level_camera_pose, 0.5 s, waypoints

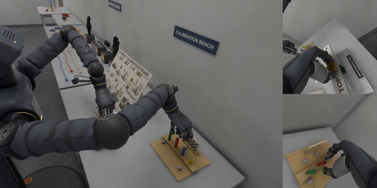R 216 576 553, 0 100 0, 86 0 -51, 40, tips 15 20 124, 24 75 126, 6 75 126, -10 40 66, -22 39 60. L -140 567 639, 0 100 0, -53 0 85, 24, tips 16 -26 124, 24 -66 126, 6 -65 125, -10 -40 64, -21 -39 58. Base. Camera 683, 4 55 83, 100 -8 0
R554644388500600500586500449040t500500500i500500500m500500500r500500500l500500500 L465642410500600500447500585024t500500500i500500500m500500500r500500500l500500500 B500500500

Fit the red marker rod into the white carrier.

L465642410500600500466500594008t499483496i499510497m500507498r500500494l501500496
